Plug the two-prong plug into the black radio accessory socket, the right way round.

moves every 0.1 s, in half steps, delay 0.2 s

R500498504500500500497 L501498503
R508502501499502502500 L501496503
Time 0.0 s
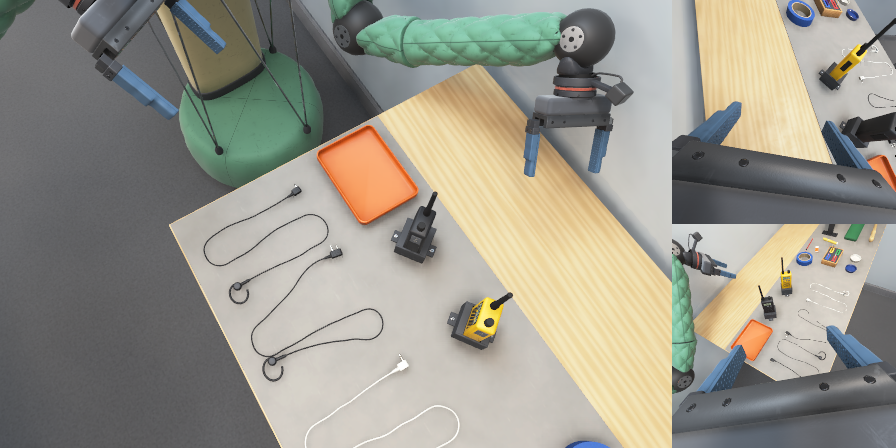C569 R457624345566566464463487408110e317654350 L598689345501568426401490489110e512715453

R521508495499504508490
R539518489499506513500
R550528487498508516490
R559540486491510518500 L501498503
R564550491482510519491
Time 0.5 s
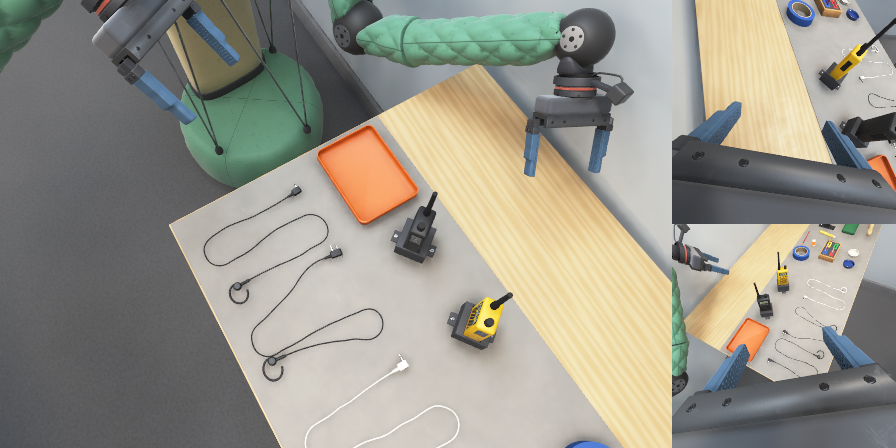C569 R465629342559571461460484410090e329657344 L598689345501568427401490489110e512715453

R562560494474510518500
R556566498469508514491 L499496504
R548570499468504511500
R539576498466502510492
R533582498468498511500 L499496502
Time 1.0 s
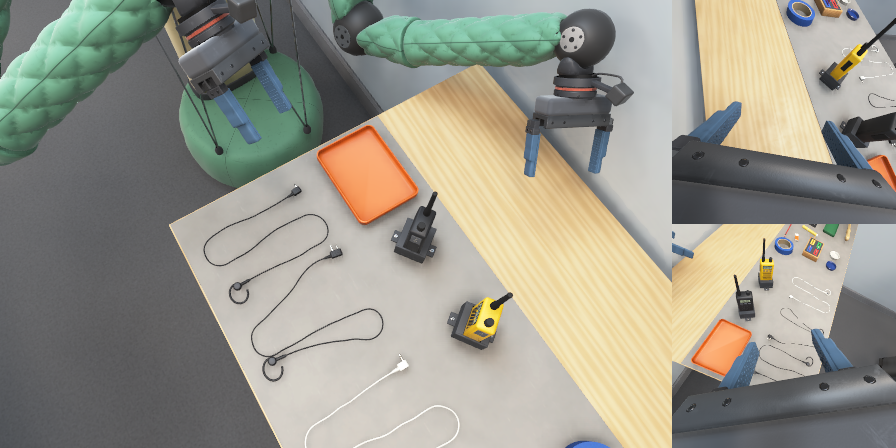C569 R480646340545567441458458420072e348664341 L598689345501568427401490489110e512715453

R529584496472494511492e498520510
R521572495477492508500e487480495
R512548496487494506500e483444478
R505532498494494504500e485428473
R505530498496494505500e491418469 L500498504
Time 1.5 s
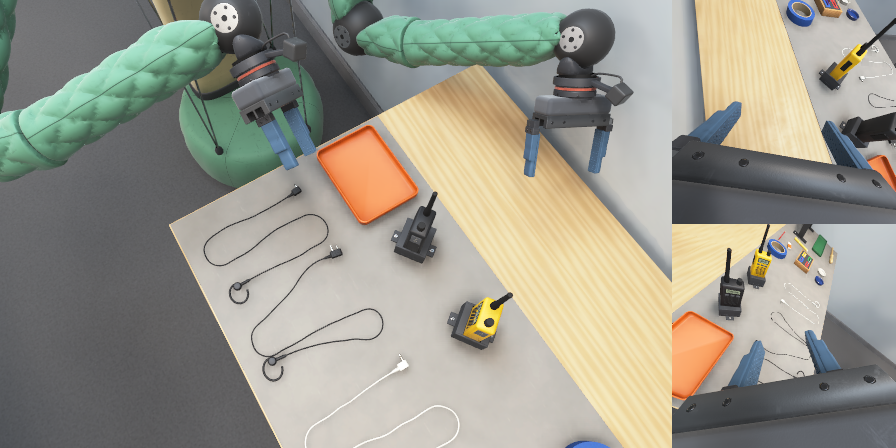C569 R487666338543556429465437430056e347663341 L598689345501568427401490489110e512715453

R507530498496492505500e500406468
R506532496498492506494e503400469
R505552487498488510500e501416477 L501496503
R506576479501480513493e499430485
R504588474507476516500e488458493
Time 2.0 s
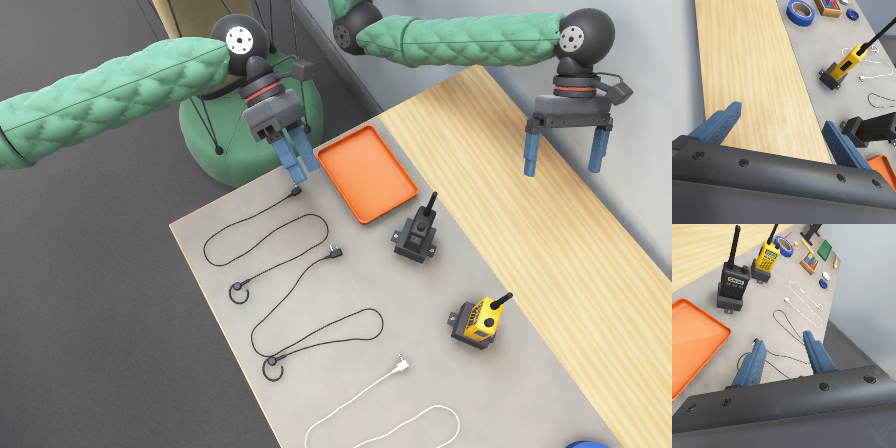C569 R489677336545555430475433431050e346639333 L598689345501568427401490489110e512715453

R501588470511472517493e480482501
R500580472515472517500e481494504
R499568474516472515495e484492502
R499562476516474513500e494488500 L501498503
R498550478517478511496
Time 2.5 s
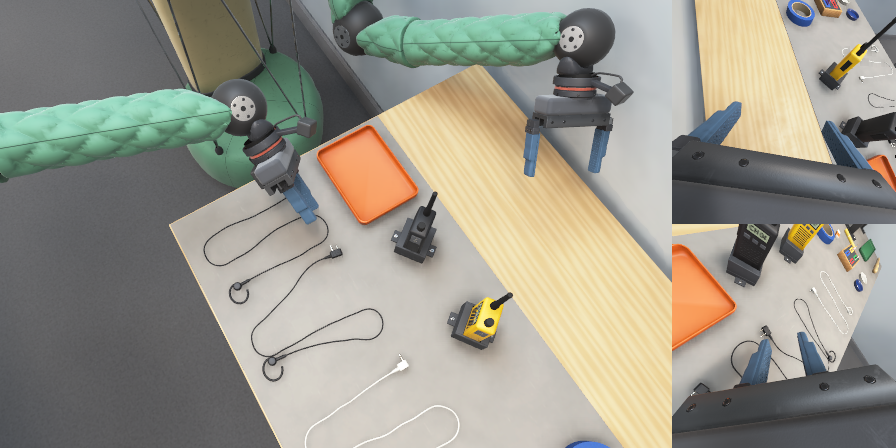C569 R489701327551568448503438421032e341632333 L598689345501568427401490489110e512715453

R497542480515480510500
R498532484512484509500
R499522491508490507500
R500512496505494504500
hold
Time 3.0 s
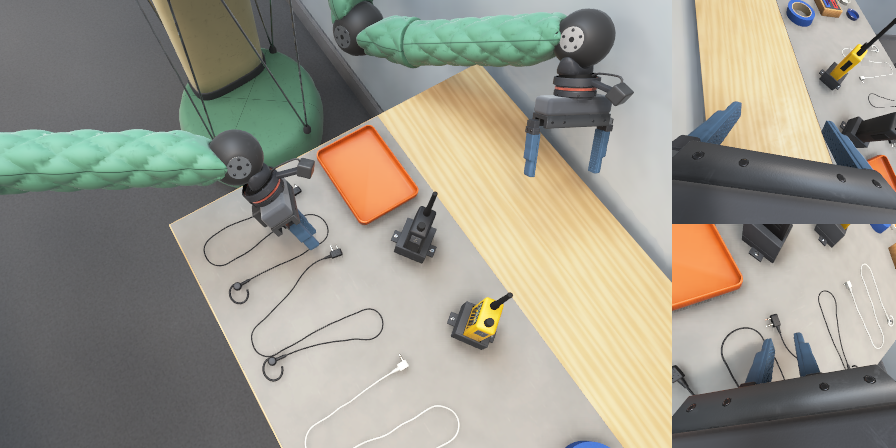C569 R489712322552578465521449417028e341629332 L598689345501568427401490489110e512715453

R499500502500498500500
hold
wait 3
R500496504
R502494507
hold
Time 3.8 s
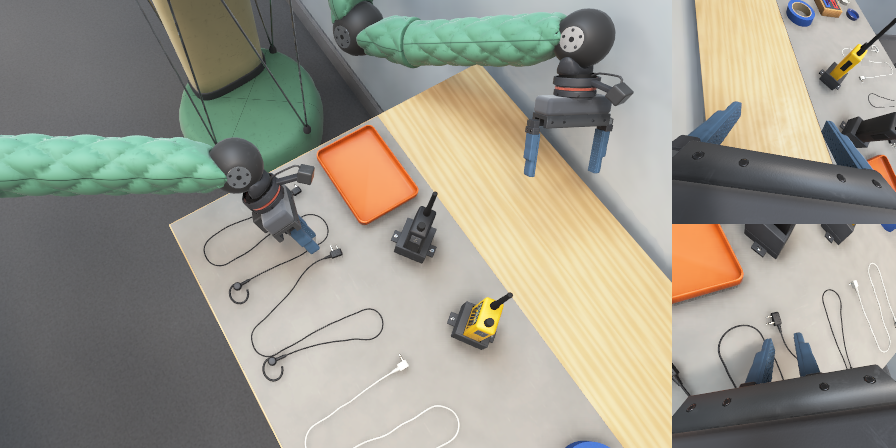C569 R489713321552578467522450416028e341628332 L598689345501568427401490489110e512715453

hold
hold
R502500501504500506500
R504504500506500513497
R508506497508502518500
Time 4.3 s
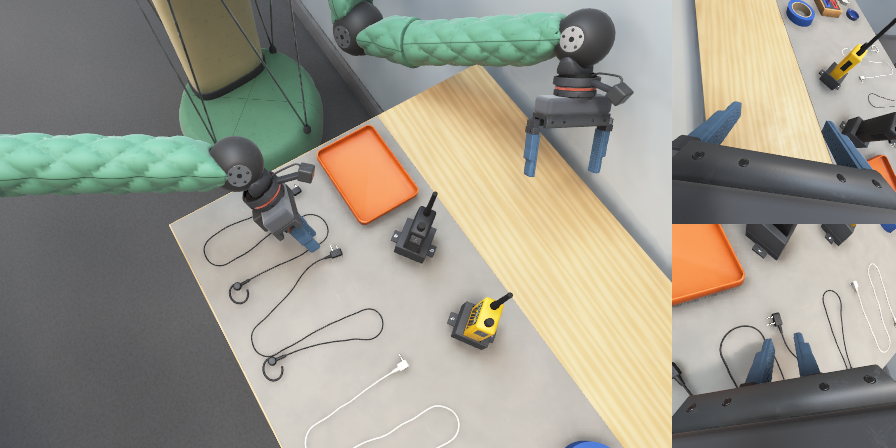C569 R489713322551580468523451416028e342628332 L598689345501568427401490489110e512715453

R508508495512502524500e560480483
R508510495515502527500e569476482
R511510494516502530497e576476482
R511510494517502533500
R511510494517502534500
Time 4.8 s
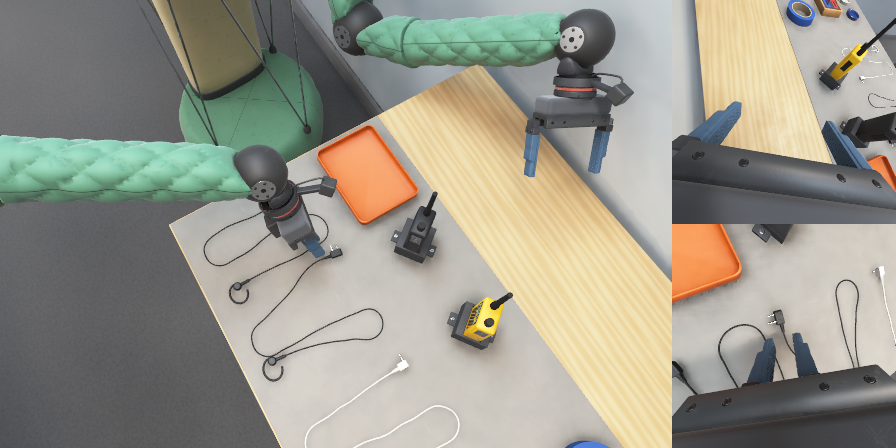C569 R491716320532592477531467411022e355622328 L598689345501568427401490489110e512715453

R511510494517502534500
R510510495516502532496
R505510498513502527500
R502510501512502524500
R497512503509502521500
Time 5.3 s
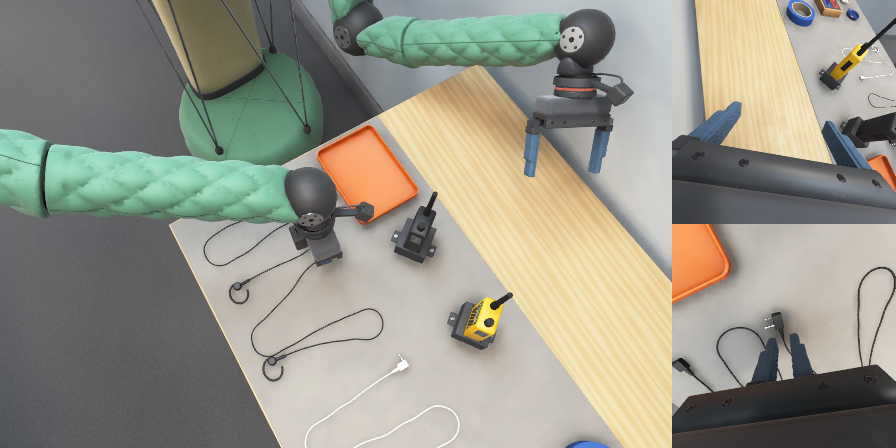C569 R494720318503600492536491407018e374619326 L598689345501568427401490489110e512715453

R497510503507502516500
R499504504
R499500502501500503500
hold
hold
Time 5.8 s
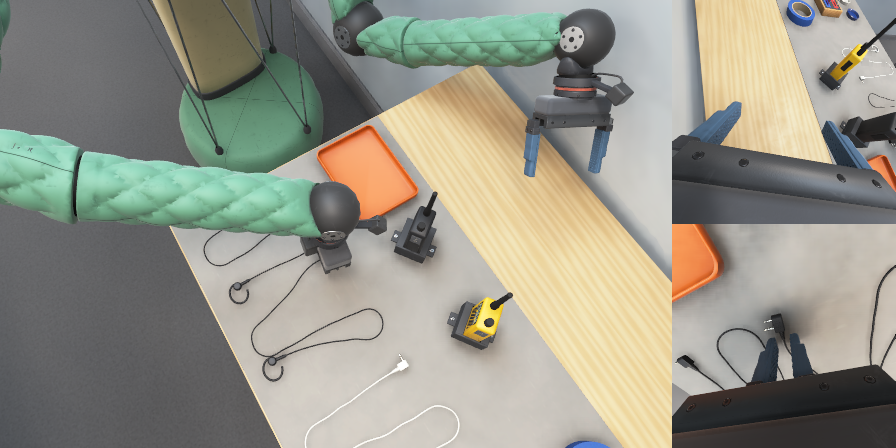C569 R493723318491600498535501406018e380620326 L598689345501568427401490489110e512715453

R500502504498498499500
R502508505498498499495
R501508503
R501506503
hold
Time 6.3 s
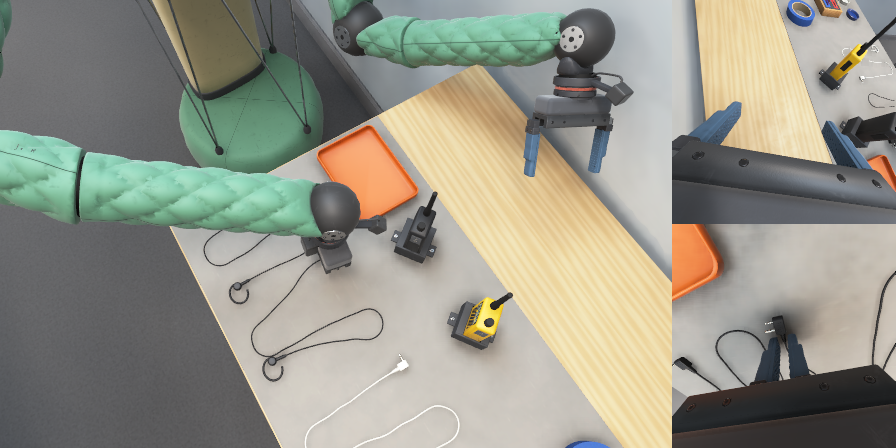C569 R494725318492600497536500407013e381621326 L598689345501568427401490489110e512715453

R499498502
R499496502498500499487
hold
hold
hold
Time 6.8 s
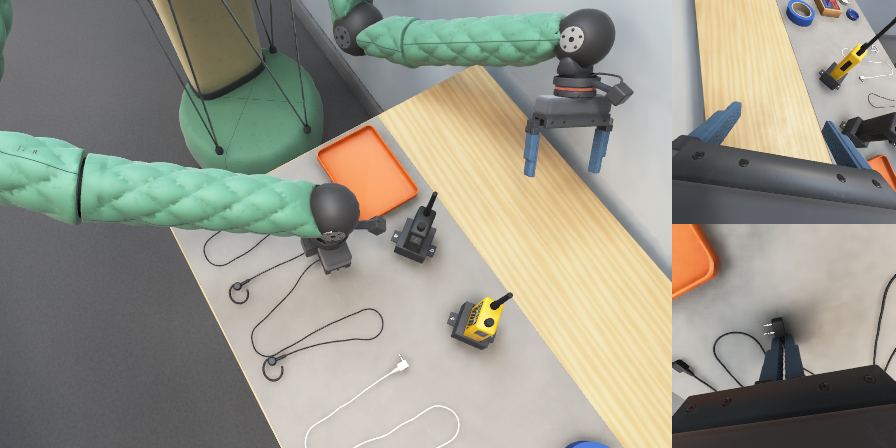C569 R494725318492600496536499407005e381622326 L598689345501568427401490489110e512715453

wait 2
R500484500
R501472498
R506466496501500492500
R513468494502502484500
R522470487503504475500e480506501
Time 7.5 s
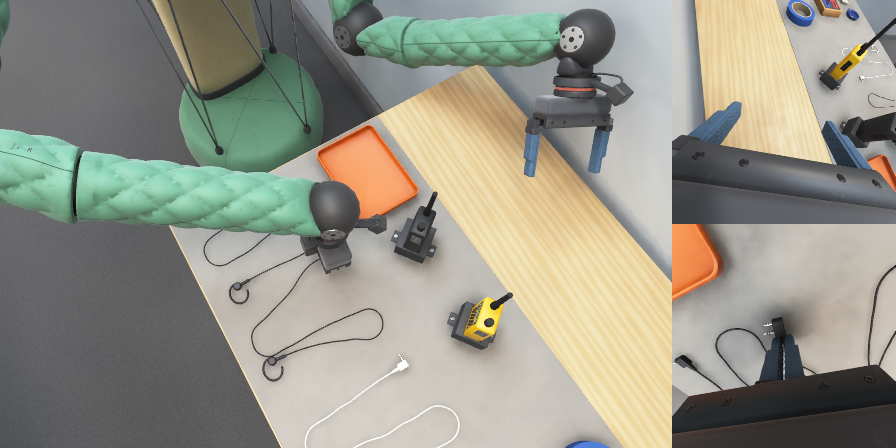C569 R494721317494600497536499407005e379620326 L598689345501568427401490489110e512715453

R532474484502504468500e478514502
R536476486503504465500e475522503
R536476486504504463500e473528504
R536474486504504463500e473526504
R533474487504504463500
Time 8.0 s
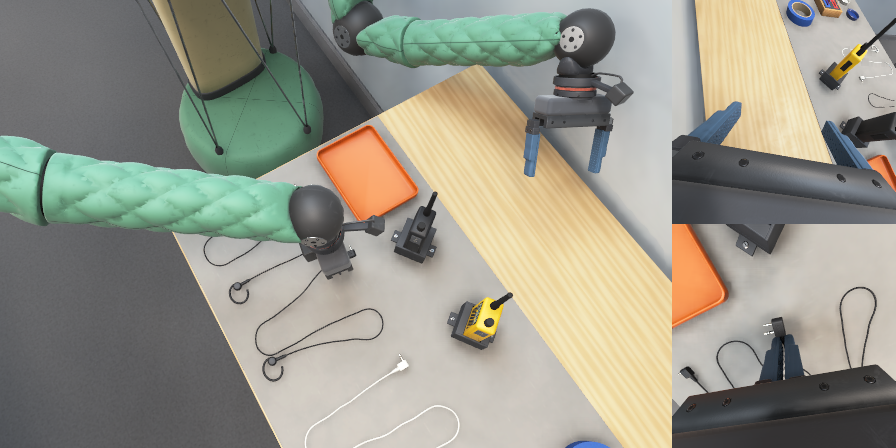C569 R502715313522598500531493405005e370622326 L598689345501568427401490489110e512715453

R534476490504504463500
R533478492503504465500
R534480494505504465500
R536484497506504464500
R533486498506504464500
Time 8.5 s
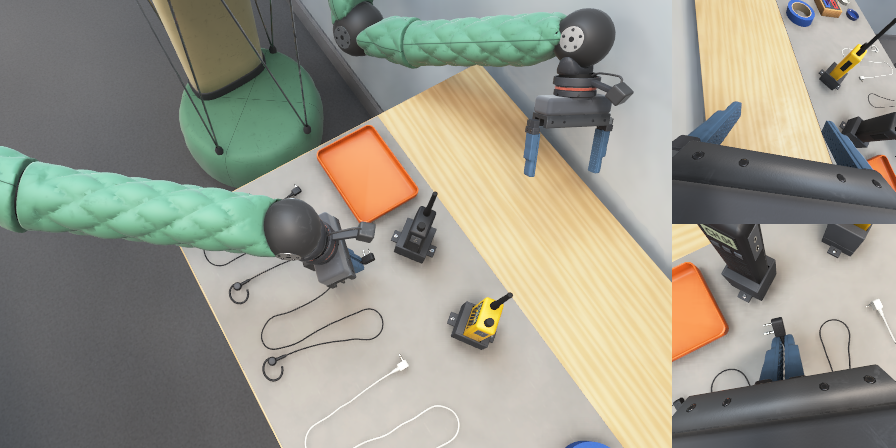C569 R511709310552585502524487404005e362628328 L598689345501568427401490489110e512715453

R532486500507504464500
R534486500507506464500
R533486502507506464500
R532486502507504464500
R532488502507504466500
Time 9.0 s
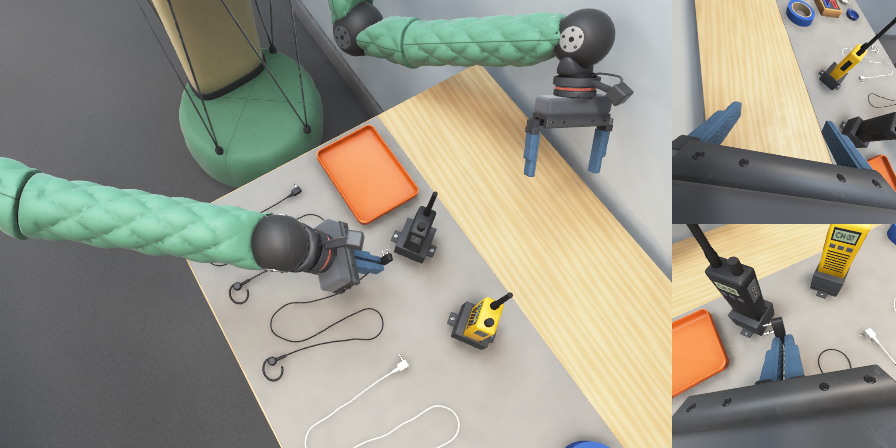C569 R520706309577564504516488402005e357640331 L598689345501568427401490489110e512715453

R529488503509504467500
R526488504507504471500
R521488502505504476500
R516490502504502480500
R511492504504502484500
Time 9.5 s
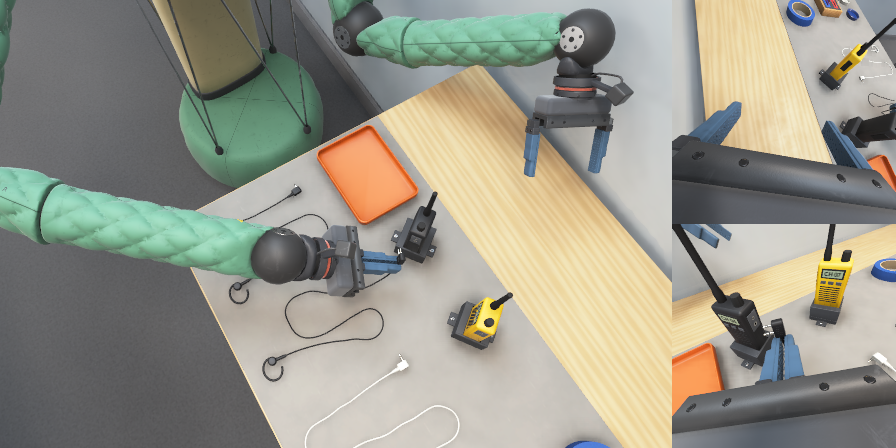C569 R528704308592540505509491401005e357656336 L598689345501568427401490489110e512715453

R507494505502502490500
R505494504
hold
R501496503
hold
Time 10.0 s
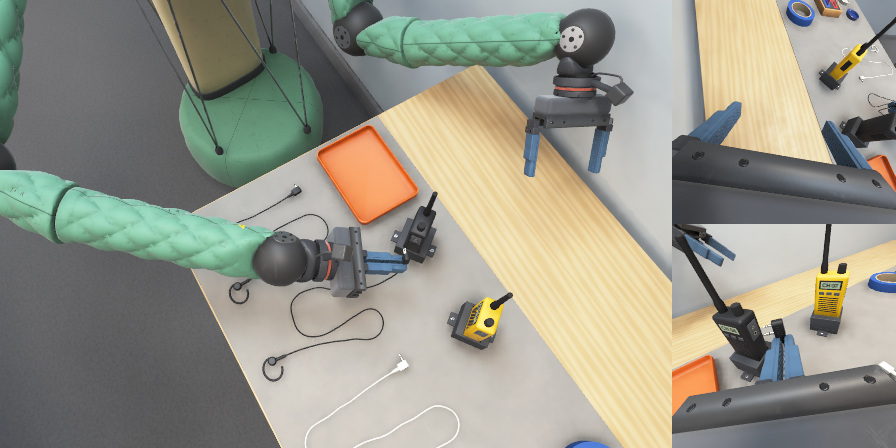C569 R529703308595532505508492401005e357665339 L598689345501568427401490489110e512715453

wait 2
R502498505501504498500
R502500505501510498500
R502500505501516498500
R506498507501518498500
R514494518501514496500
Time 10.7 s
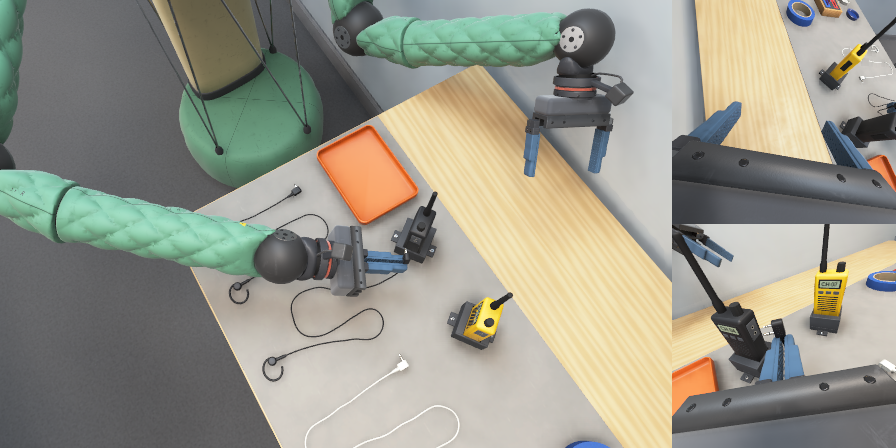C569 R529704308595531500503492400005e356660337 L598689345501568427401490489110e512715453

R518492524503508497500
R514498520503506499500
R497502503500508500500e544428481
R486500492500510500500e541428484
R492496499500510500500
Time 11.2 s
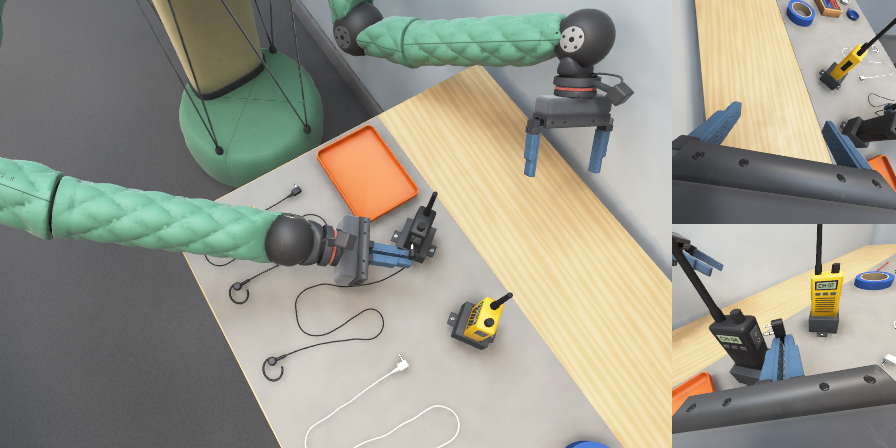C569 R532705311595528490492495400005e366631328 L598689345501568427401490489110e512715453

R500500506500510500500
R501498503500510500500
R503500503501516498500
R505504508502524494500e546484497
R505504508504530495500e555490498
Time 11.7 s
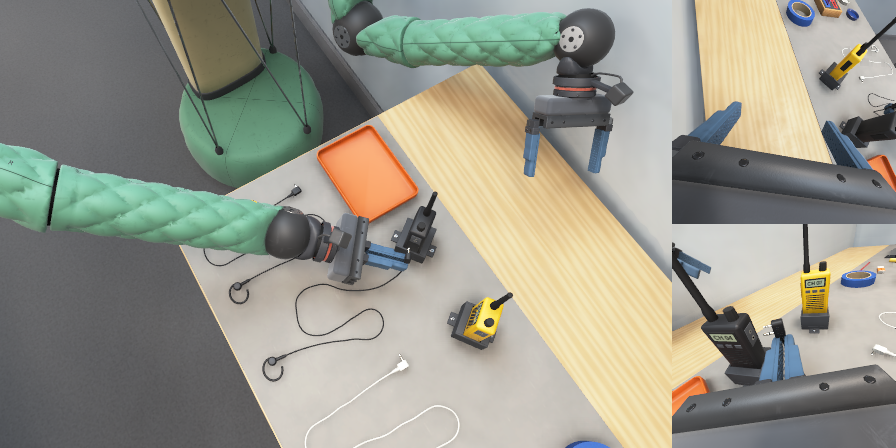C569 R530705309594527481482495402005e373620326 L598689345501568427401490489110e512715453

R503504508504532495500e548496499
R503502510501524496500
R502504511501514498500
R504502512501506498500
R505500510
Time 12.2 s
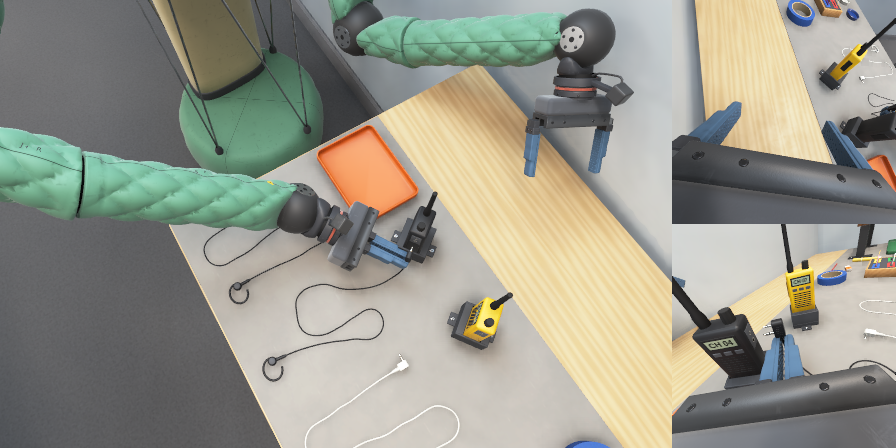C569 R531707311588524460459499409005e381618326 L598689345501568427401490489110e512715453

R503498508
hold
hold
hold
R502494505
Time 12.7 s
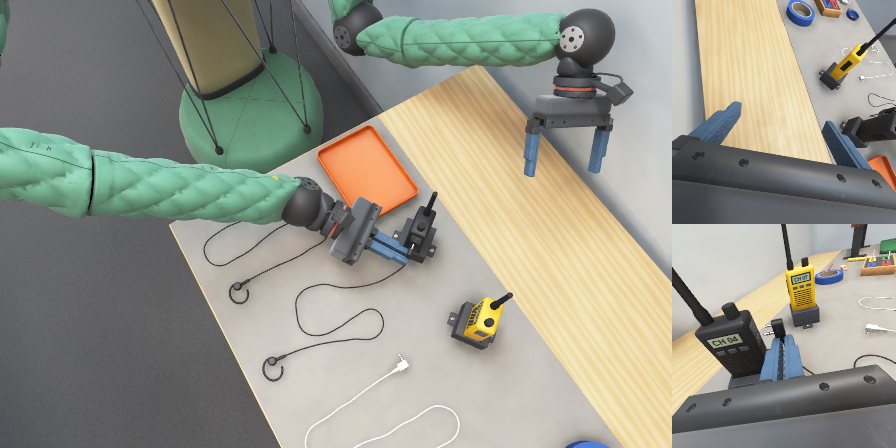C569 R532708312588524459458499409005e382618326 L598689345501568427401490489110e512715453

R503494508
R503494510
R503496510
hold
R502496505
R503496508497500501500
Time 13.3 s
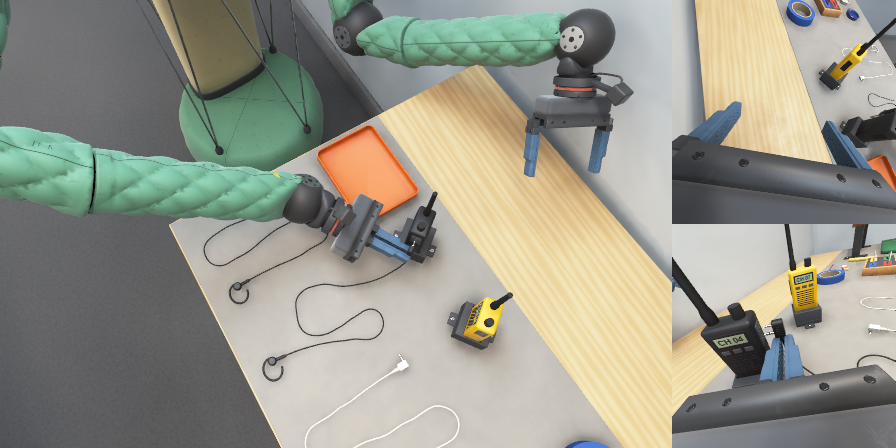C569 R533707314588524459458499409005e383618326 L598689345501568427401490489110e512715453

R503496508
R505496510497500501500
R506494513496500500500
R506494513
R506494513497498501500e510516502
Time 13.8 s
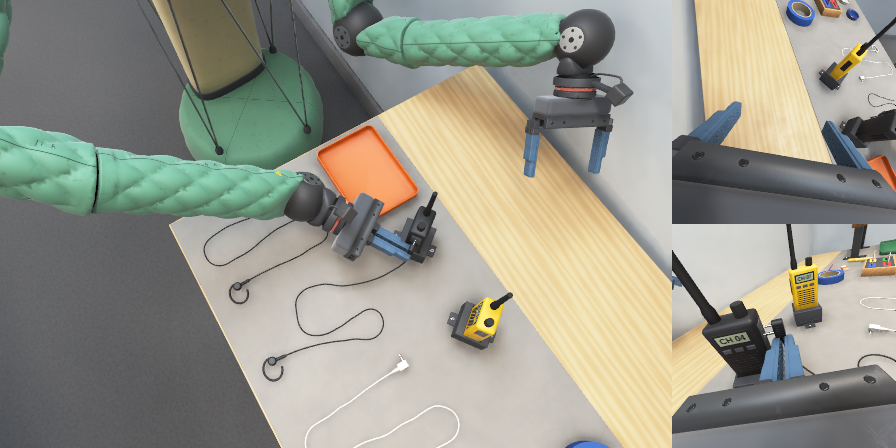C569 R533708314587524458457497410005e385617326 L598689345501568427401490489110e512715453

Re506522502
hold
hold
R502494505498500499510
R501494503500500500505
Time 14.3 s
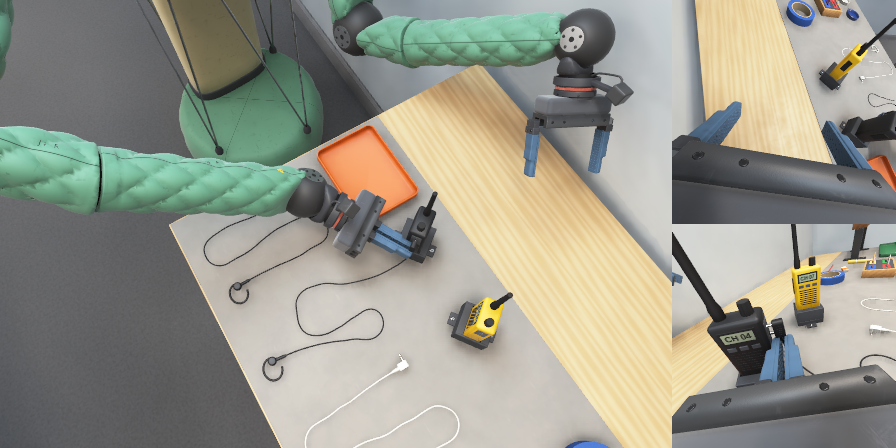C569 R533708315587525457457496410005e384619326 L598689345501568427401490489110e512715453

hold
R502496507
R496496505
R493496508
R486498509
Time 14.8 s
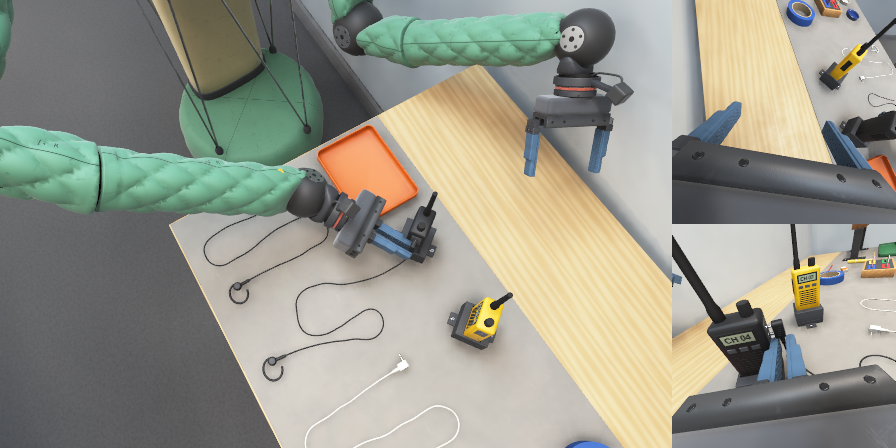C569 R533707315587525457457496410009e384618326 L598689345501568427401490489110e512715453

R483496511500498500503
R480488501500492500503
R486480486498488499491
R495474481498484499500
R505476481500482500500
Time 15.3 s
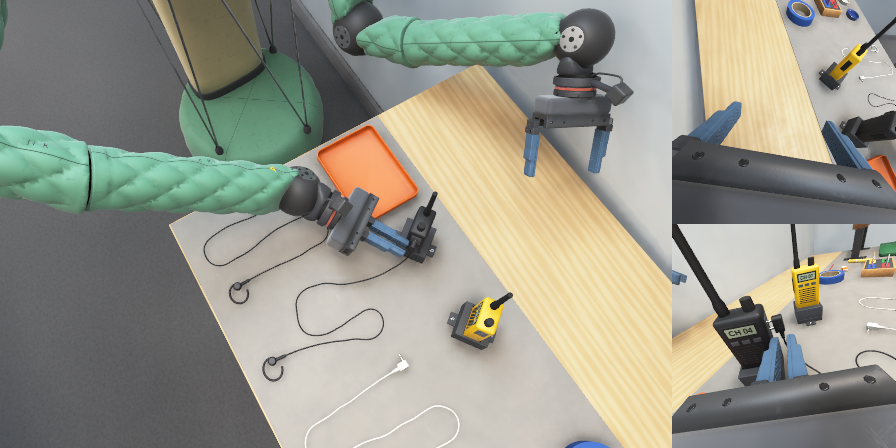C569 R529706315588525460460496409012e378618326 L598689345501568427401490489110e511715453

R514478486500484500500
R517484496500488500500
R511488504
R507492509500498500500e515502499
R506496513e515502499
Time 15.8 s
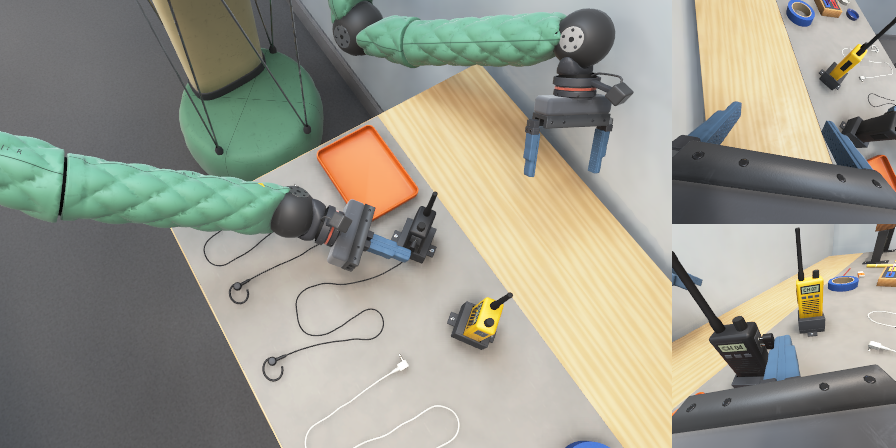C569 R532702311593524472472496404000e375618326 L598689345501568427401490489110e512715453

R506496513
R507496516
R508496518
R511496521 L500496504
R512496524
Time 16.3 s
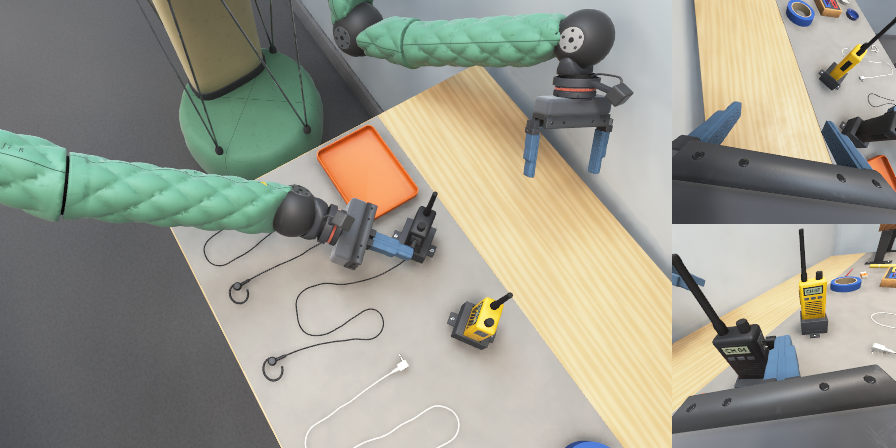C569 R532702312593524471472496404000e376617326 L598689345501568427401490489110e512715453

R513496527
R515496527
R515494523500496500500 L502498505
L501498503
R512494520
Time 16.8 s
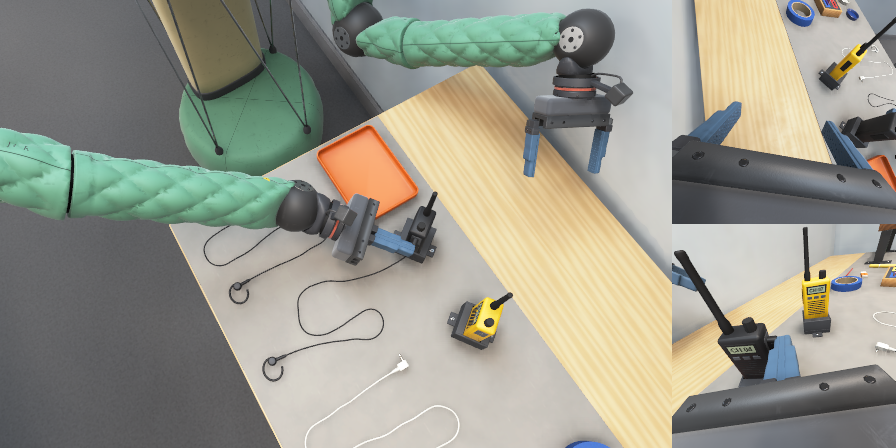C569 R533702314592525470471495405000e378616325 L598689345501568427401490489110e512715453

hold
R511494517
R506494507
R497494492502494501510
R483486476503494503500
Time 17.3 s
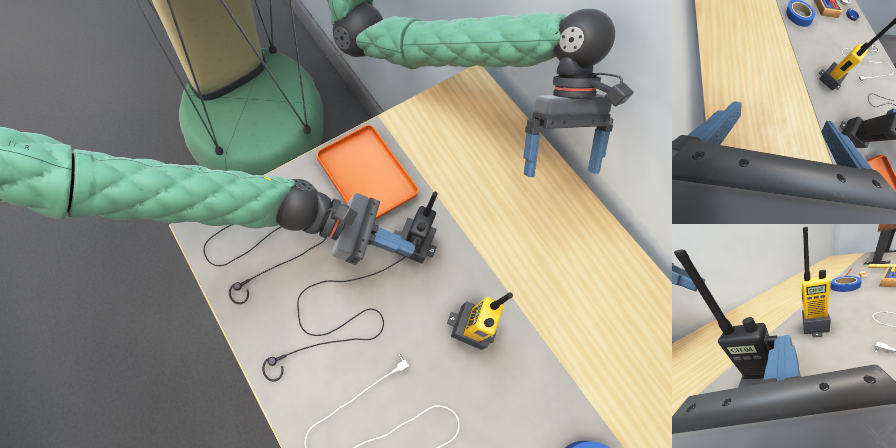C569 R533702314592525471471495404000e378616325 L598689345501568427401490489110e512715453

R469478464503492510536 L499496502
R455466465504488519500
R447454471507486526534
R451452483507486531500
R456452491507484533532
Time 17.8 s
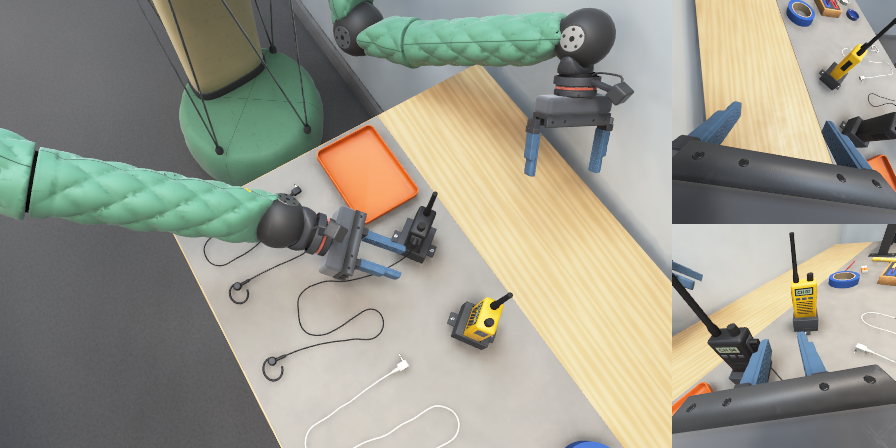C569 R522694305590540481481496402065e369605326 L598689345501568427401490490110e512715453

R466460500508486529500
R470464499507488526517 L503498503
R472468500506490524500
R477472499505492519507
R483482500503494514500
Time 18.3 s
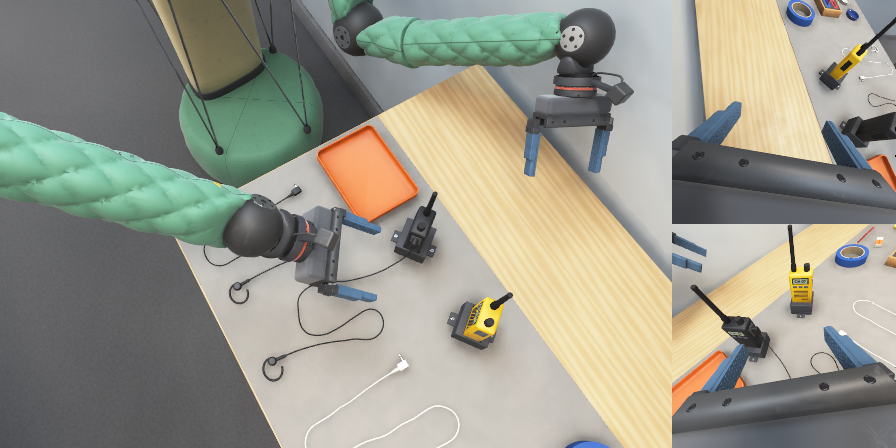C569 R514686304580560493492499400103e368578329 L598689345501568427401490489110e512715453

R489486500501496509500
R497490503500496504500 L499498502
hold
hold
hold
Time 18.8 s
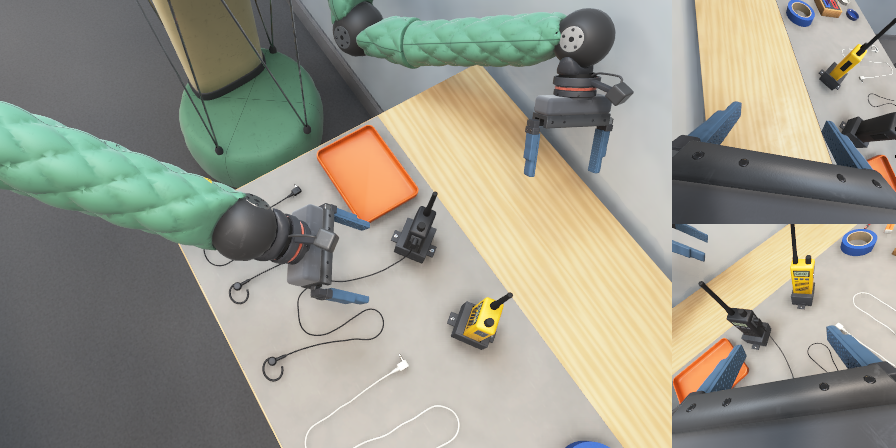C569 R511683303576565497496500400110e368573330 L598689345501568427401490489110e512715453

hold
hold
hold
R500496504
hold
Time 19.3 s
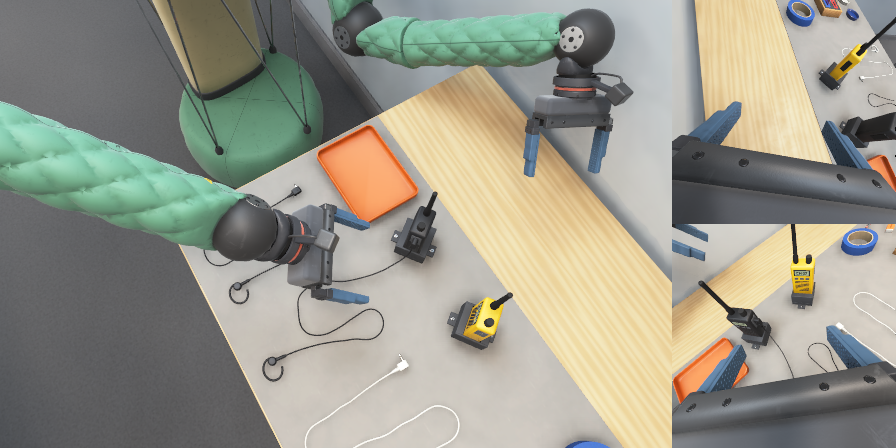C569 R511683303576565497496500400110e369573330 L598689345501568427401490489110e512715453

hold
hold
hold
hold
hold
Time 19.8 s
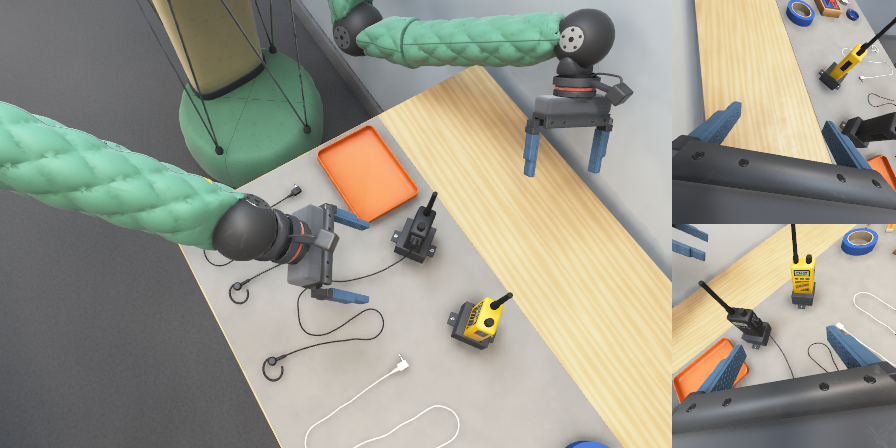C569 R511683303576565497496500400110e369573330 L598689345501568427401490489110e512715453

done
